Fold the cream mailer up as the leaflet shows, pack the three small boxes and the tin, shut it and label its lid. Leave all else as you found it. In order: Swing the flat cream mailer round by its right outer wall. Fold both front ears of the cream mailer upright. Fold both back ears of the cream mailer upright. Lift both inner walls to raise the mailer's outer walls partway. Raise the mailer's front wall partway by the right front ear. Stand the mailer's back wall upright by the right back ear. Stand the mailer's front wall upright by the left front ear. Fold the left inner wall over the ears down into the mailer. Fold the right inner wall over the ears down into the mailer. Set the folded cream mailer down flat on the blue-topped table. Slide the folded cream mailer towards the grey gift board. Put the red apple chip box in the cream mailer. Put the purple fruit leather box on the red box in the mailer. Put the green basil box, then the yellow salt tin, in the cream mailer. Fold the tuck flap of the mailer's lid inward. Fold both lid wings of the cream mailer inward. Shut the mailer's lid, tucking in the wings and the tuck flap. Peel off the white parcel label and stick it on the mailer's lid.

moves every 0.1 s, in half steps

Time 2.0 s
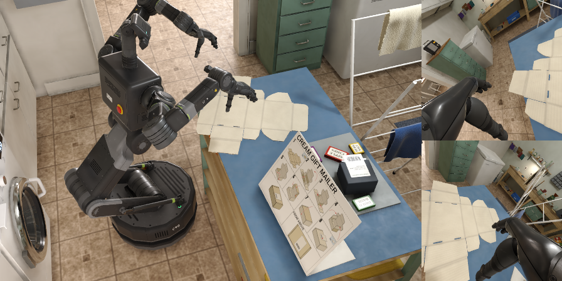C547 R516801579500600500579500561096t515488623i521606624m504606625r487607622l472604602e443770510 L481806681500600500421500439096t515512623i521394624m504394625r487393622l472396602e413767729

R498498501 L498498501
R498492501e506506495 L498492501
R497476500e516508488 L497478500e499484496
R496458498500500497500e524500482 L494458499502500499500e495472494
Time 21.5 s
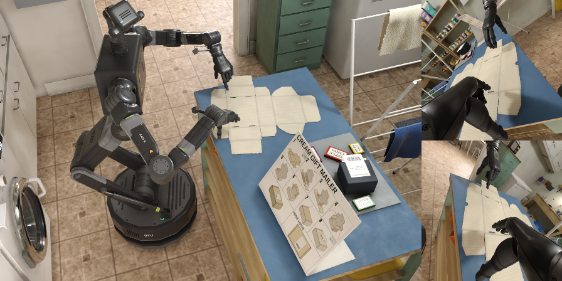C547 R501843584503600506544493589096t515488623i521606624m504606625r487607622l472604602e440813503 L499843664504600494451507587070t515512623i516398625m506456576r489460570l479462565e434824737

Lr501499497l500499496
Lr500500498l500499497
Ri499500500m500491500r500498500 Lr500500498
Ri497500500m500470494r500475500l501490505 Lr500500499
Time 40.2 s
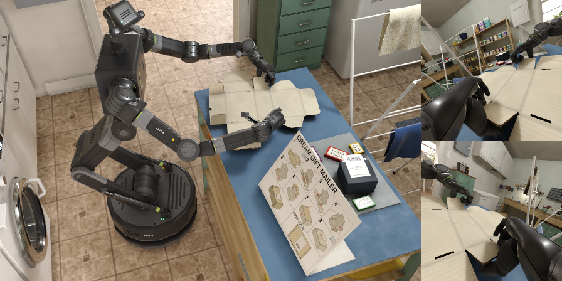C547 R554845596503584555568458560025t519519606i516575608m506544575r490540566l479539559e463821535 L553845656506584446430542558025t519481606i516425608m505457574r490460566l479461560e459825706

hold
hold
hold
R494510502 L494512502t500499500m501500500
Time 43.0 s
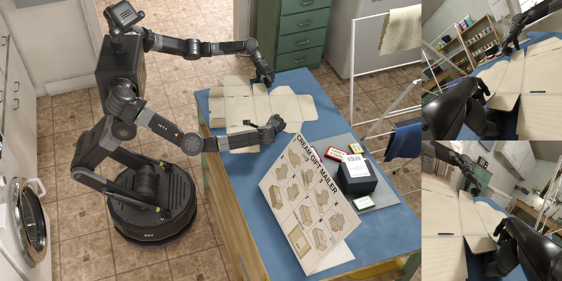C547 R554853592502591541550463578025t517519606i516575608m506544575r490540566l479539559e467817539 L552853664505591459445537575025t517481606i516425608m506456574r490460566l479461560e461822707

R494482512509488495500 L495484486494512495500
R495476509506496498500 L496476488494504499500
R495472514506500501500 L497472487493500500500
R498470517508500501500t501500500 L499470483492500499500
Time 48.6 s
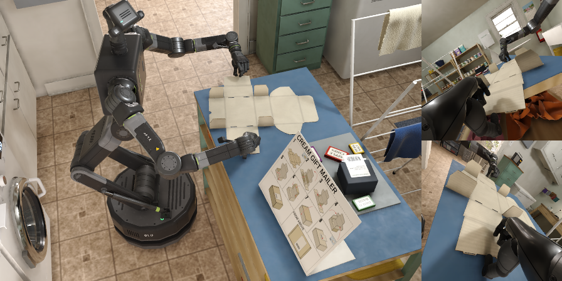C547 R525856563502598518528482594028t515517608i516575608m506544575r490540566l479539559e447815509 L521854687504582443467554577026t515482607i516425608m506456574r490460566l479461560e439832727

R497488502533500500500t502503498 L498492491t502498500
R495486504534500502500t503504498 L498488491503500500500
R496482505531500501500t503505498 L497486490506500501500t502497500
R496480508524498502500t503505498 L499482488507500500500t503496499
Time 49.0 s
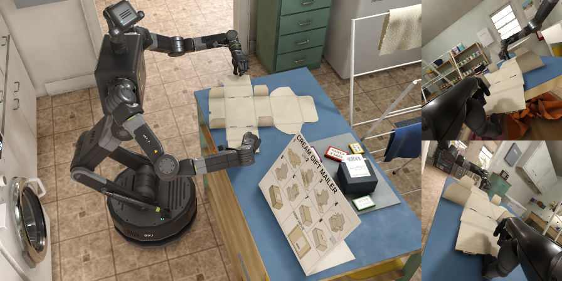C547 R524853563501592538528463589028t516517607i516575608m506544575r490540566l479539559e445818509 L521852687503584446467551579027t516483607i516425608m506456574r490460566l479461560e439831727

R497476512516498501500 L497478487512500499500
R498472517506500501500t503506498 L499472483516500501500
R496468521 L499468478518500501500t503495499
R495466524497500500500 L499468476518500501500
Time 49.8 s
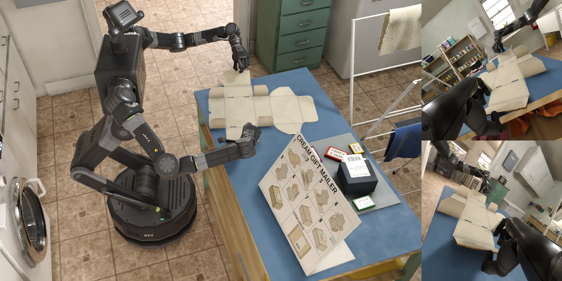C547 R524843567501592540526461588022t519523604i516575608m506544575r490540566l479539559e446816509 L521843683503592460469539587023t519479605i516425608m506456574r490460566l479461560e441826730

R497520477499496498500t501500501 L497518525503504498500
R498530468493498498500t498497502 L497530532507502500500t498502501
R498536474489500499500 L496538528510500500500t497503501
R498534481490500500500t498497501 L496534518510500500500
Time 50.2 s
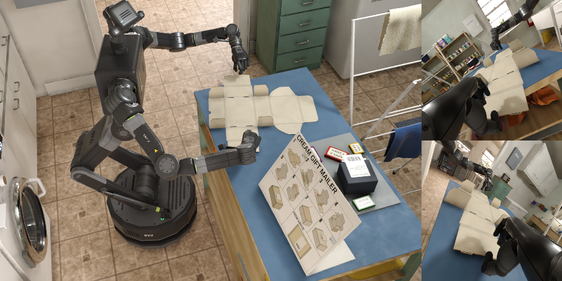C547 R524850561501593536525465590024t517520606i516575608m506544575r490540566l479539559e445817509 L521850689503594465470535589023t517479606i516425608m506456574r490460566l479461560e440826730

R498522491 L497522510t499502501
R499508498497500500500 Le499496506
Re502494496 Lt500501500
hold
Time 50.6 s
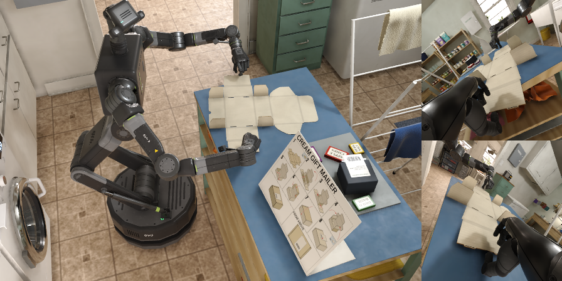C547 R524852561501594534525467591025t517519606i516575608m506544575r490540566l479539559e445817509 L521852689503594466470533589025t517481606i516425608m506456574r490460566l479461560e440826731

hold
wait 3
R499498498
hold
hold
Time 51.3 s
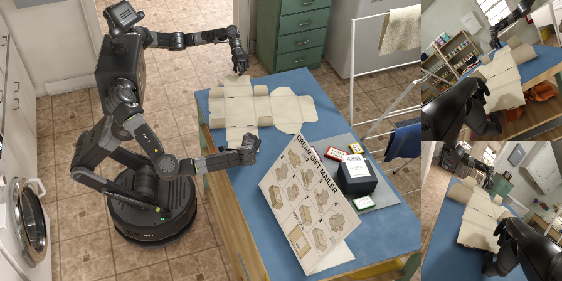C547 R524852560501594534525467591025t517519606i516575608m506544575r490540566l479539559e445817509 L521852689503594466470533589025t517481606i516425608m506456574r490460566l479461560e440826731

hold
R498514507469504499500 L498498501470496500500
R497528512443508498500 L500500503447494500500
R497524512455506497500 L499508506457496500500
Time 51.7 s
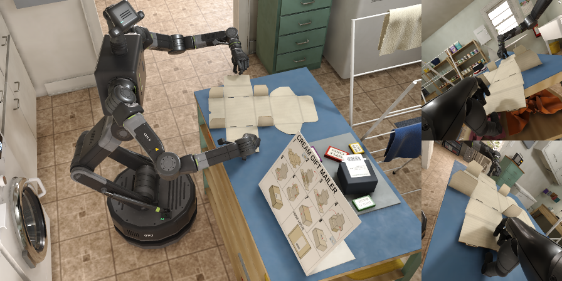C547 R524856561502599510528490596025t517519606i516575608m506544575r490540566l479539559e446814508 L521851689504584446468552579025t517481606i516425608m506456574r490460566l479461560e439829729

R498514507 L500510500
R497508510 L500506487
R496502518 L500502477
R496500518508500501500 L499500483
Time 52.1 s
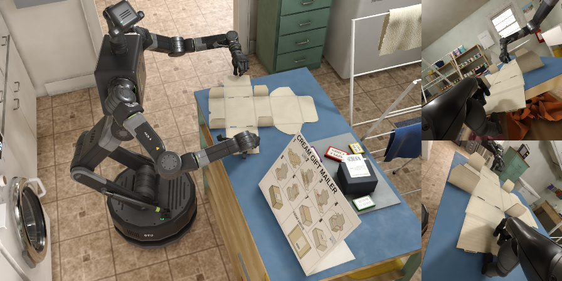C547 R524857563503600507528493596026t516518606i516574607m506544575r490540566l479539559e447814509 L521853687504582443468555577026t516482606i516425608m506456574r490460566l479461560e439831727

R497496512517500502500 L498500491
R498494507524500502500 L498500491498500501500
R496492505528500501500t501503499
R498488504534500502500 L498496491501500502500t501498500
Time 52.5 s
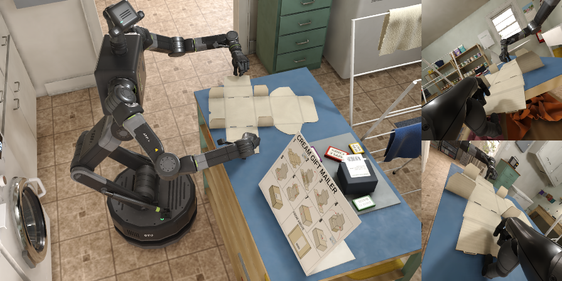C547 R524856563502597523529478593027t515517607i516575608m506544575r490540566l479539559e446816509 L521853687503582443467554577026t516482607i516425608m506456574r490460566l479461560e439831727

R498484504536500500500t502504499 L498494491504500499500
R498480507531500501500 L500488490506500498500
R496480508524500502500t503505498 L499484488507500500500t502497500
R496476511516498501500 L497478487511500501500t502496499
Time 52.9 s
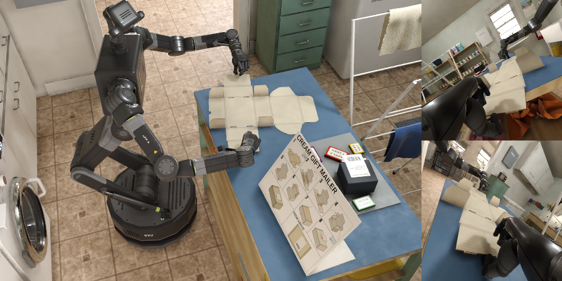C547 R524852563501592540529461588027t515518607i516575608m506544575r490540566l479539559e444819509 L521851686503585448468550580027t516482607i516425608m506456574r490460566l479461560e439830728

R497472515t504505498 L498474484516500501500
R497468520502500499500t503505499e505486496 L499470478517500499500t503496499
R495468524497500500500t503504499 L499470476517500499500
R495470526 L498472474513500500500
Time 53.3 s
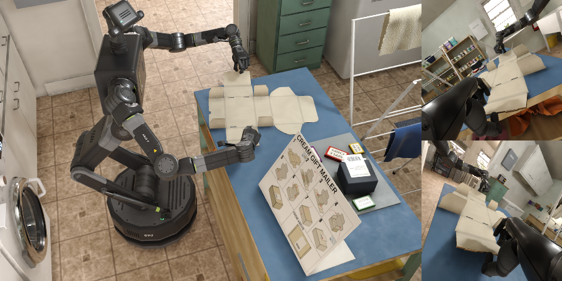C547 R524846565501592540528461588025t517520606i516575608m506544575r490540566l479539559e445816508 L521845684503591458468541585025t516481606i516425608m506456574r490460566l479461560e440826730

R496474528 L498476474t503497500
R496476531504500499500 L498476471498498501500
R494476532507500500500t503502500 L497476470493498500500
R496478534517500502500t502501500 L497478470484500499500
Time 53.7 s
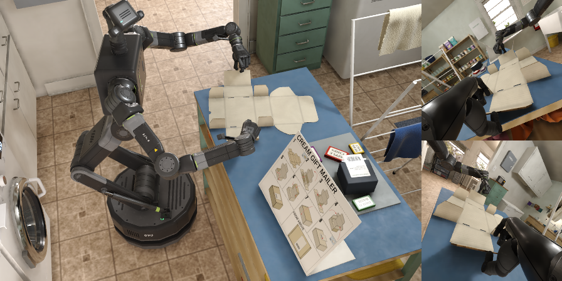C547 R524841569501591541528460587023t517522605i516575608m506544575r490540566l479539559e446815509 L521840680503591459467540586024t517480606i516425608m506456574r490460566l479461560e441826730

R496478531523500500500t502500501 L498480471479502499500
R496488511513496500500 L497488490489504499500
R494496489498494497500t500499502 L494498512503506498500
R497512467488494497500t499499501 L494512535513504497500t499500501
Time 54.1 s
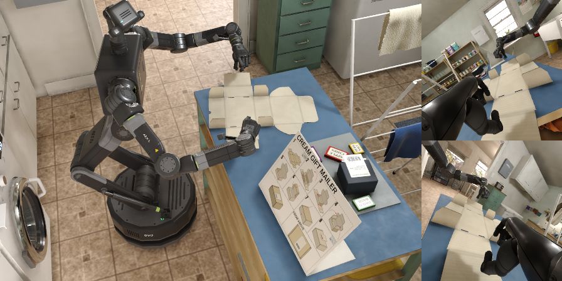C547 R524838571501589546526455586023t519521606i516575608m506544575r490540566l479539559e446817510 L521838678503589454470545584022t519478606i516425608m506456574r490460566l479461560e442826728

R499528453483498498500t498498501 L495528549517502499500t498502501
R499542453484500499500 L497542548516500501500t497502500
R500550460489500499500 L498550540513500500500t498502500
R499552473490500500500t499499500 L496550528510500500500
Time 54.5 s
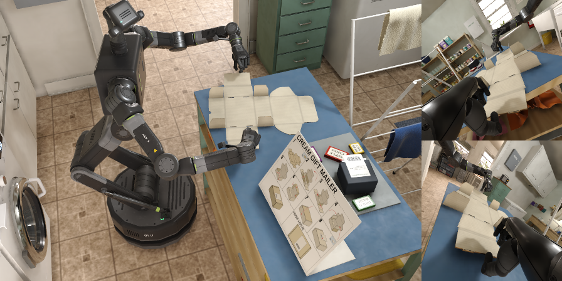C547 R524848562501593537525463590025t517520607i516575608m506544575r490540566l479539559e445816509 L521847688503593463471536588024t516480606i516425608m506456574r490460566l479461560e441825731

R499542486492500499500 L498542517508500501500
R500522493494500499500 L499524508506500501500
R498508497 L498508501
hold
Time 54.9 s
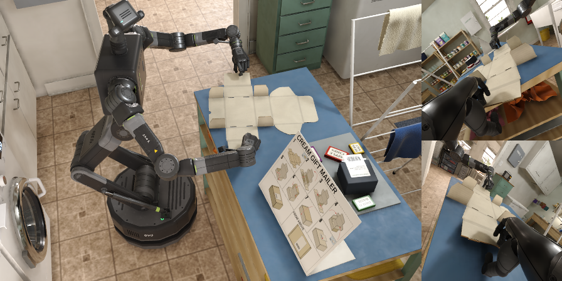C547 R524853560501594534525466591025t516519607i516575608m506544575r490540566l479539559e445817509 L521852689502594466471533590025t516481607i516425608m506456574r490460566l479461560e440826730

hold
hold
R498496504509500498500 L499496498492500499500
R496494511517502499500e496508501 L501496494482500499500
R495498516520502500500e495512504 L500500487479500499500
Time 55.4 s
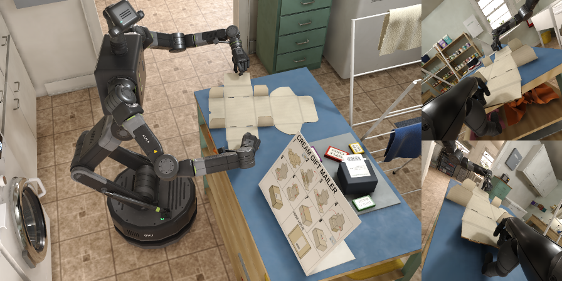C547 R524852561501592540525461589025t516519607i516575608m506544575r490540566l479539559e444818509 L521852689503592461471538588025t516481607i516425608m506456574r490460566l479461560e440827730

R497498520517500502500 L498500481483500498500
R497500522511500501500 L497502477490500500500
R497500525507500500500t500502500i500497500 L499498476493500500500t500498500i500503500
R497496522504500499500t500502499i500498499m500500499 L500496477494500499500i500503499l500500499
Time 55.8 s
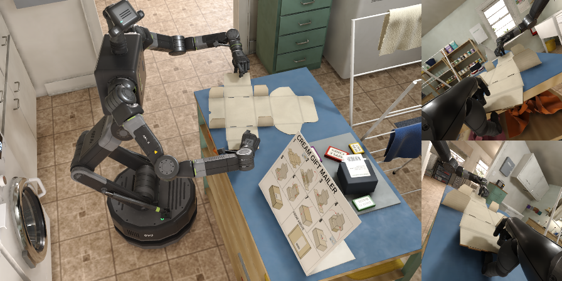C547 R523852565501588547526454585025t516519607i516575608m506544575r490540566l479539559e444821511 L521852685503588453471546584025t516481607i516425608m506456574r490460566l479461560e440830727

R497490520506500501500t500507498i501493498m500500497r500501498l500501498 L498490481494500499500t501493498i501508497m500500498r500500497l500500498e500502500
R498486514507500500500t501513496i502488495r500500497l500500497 L497488487493500500500t501497500i501504500m499500500r499500500l500500499
R496484505510498500500t501514496i502487495m500500497r500500497l501500497 L496484495492502499500t501495500i501504501m500500501
R492484486515492496500t502514496i502489496m500500497r500500497l501500498 L491486512486506495500t501493501i500503502r500500501l500500501
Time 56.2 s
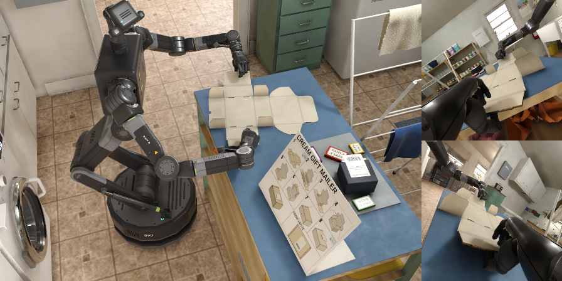C547 R523850569501585552525449582008t517530604i518563603m506544572r490540563l479539557e444822511 L521850681503586448471550582017t517476606i517432607m506456574r490460566l479461559e440830727

R487488470517488492500t501508498i501495499m500500497r500500497l501501498 L485488529484512492500t500498500i500504500
R488494474512490493500m500500497l500500498 L488494527488510494500t500499500i500505500
R494496489t501504498i500498500m500500497r500500497l500500498 L494496512t500499500i500505500
Rt501508497i501491498m500500497l500500498 Lt500497500i500505500
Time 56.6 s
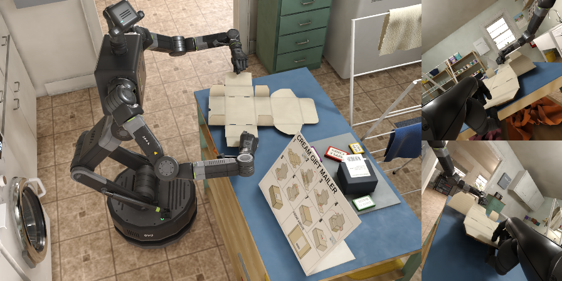C547 R521849565501581559518442579000t518536603i519557602m506544568r490540561l479540555e444823512 L519848685503581441478558579011t517472607i518437608m507456575r490460566l479461559e440830727

Rt502514494i502488497m500500497r500501497l500501498 Lt500496500i500505500
Rt502516493i502488496m500500497l500501498 Lt500496500i500505500
Rt502518491i502488496r500501497l500501498 Lt500496500i500505500
Rt502519489i502488494m500501498 Lt500497500i500505500
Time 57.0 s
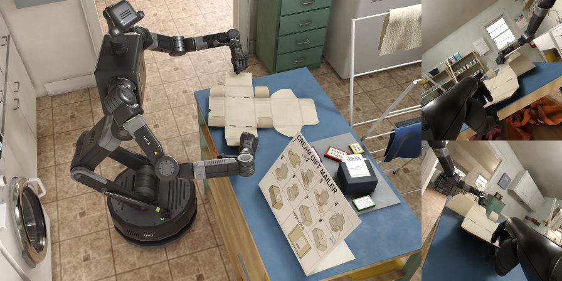C547 R522849565501581559518442579000t518537605i519554604m506544564r490542558l479541552e444823512 L519848685503581441478558579004t517468607i518442608m507456575r490460566l479461559e440830727

Ri502487493r500501498l500501499 Lt500497500i501505500
Lt500497500i501505500
Rr499501499 Lt501496497i501505497m500500499
Lt502489493i502511492m500500497r500500497l500500498
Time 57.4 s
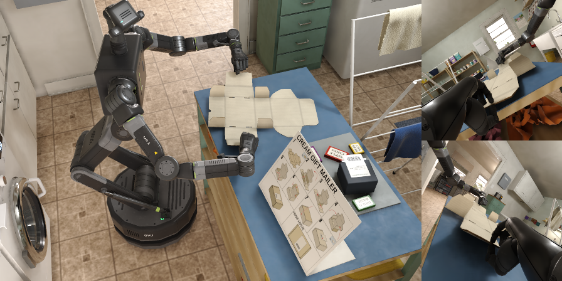C547 R522849565501581559518442579000t518538606i520554605m506546563r490542556l478542551e444823512 L519848685503581441478558579000t517466608i519446609m507456575r490460566l479461559e440830727

Lt503482487i504517486l501500497
Lt502481488m500500497r500500497
R498496501 L497496500t502480488i503517489m500500497r500500497l501499497
R498490507 L498492494m500500497r500500497
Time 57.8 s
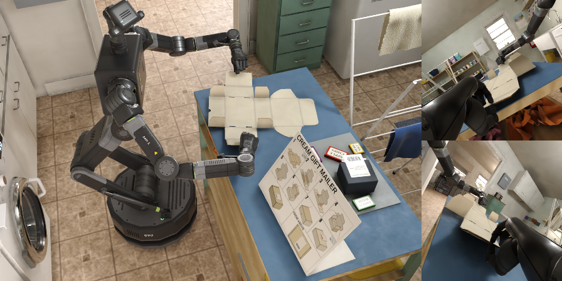C547 R522849565501581559518442579000t518538606i520554605m506546563r490543556l478542551e444823512 L519848685503581441478558579000t517465606i519447607m507456571r490460562l479461556e440830727

R497484512 L499486488m500500497l500500498
R497482520 L499484483t503480487m500500497r500500497l500500498
R498482524t503519487 L499486478
R498482527500500503500 L499486473t503481488m500500497r500499497l500499498
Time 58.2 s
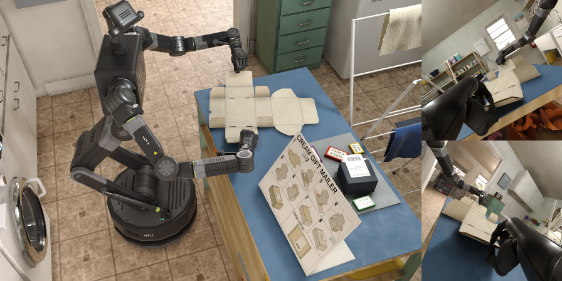C547 R521846568501581558518442580000t517536606i520551604m506546563r489543555l478542551e444822512 L519845682503581441478558578000t517464605i519448607m507456567r490460559l479460554e441830727

R497482532500500503500i501491494 L500488470503500500500
R496484538491500502500t504521486i501492495 L500490467511500501500m500500497l500499498
R498484540486500501500i501493496 L498494468515500503500t503482490m500499498r499499499
R498482527498500501500e506490498 L498494481504500502500
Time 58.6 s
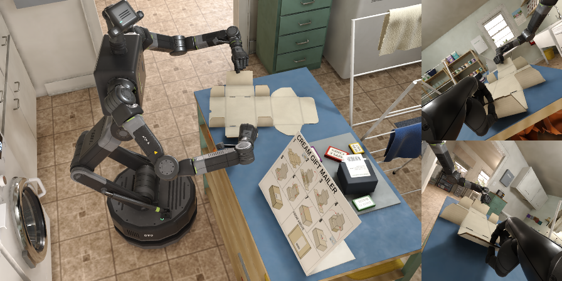C547 R521842572501585553518448583000t516535607i520549604m506546563r489543555l478542551e445821511 L519841677503584446478553582000t516462604i519448608m507456564r490459557l478459552e442829727

R499480508514500502500 L497492500488500501500
R499480496515500503500 L499486508486500501500t504484492i504517487m500499499r500499499l500499499
R496478498507500502500t505522484 L498478504494500499500
R495462519496500501500t505523484 L497462480504500499500
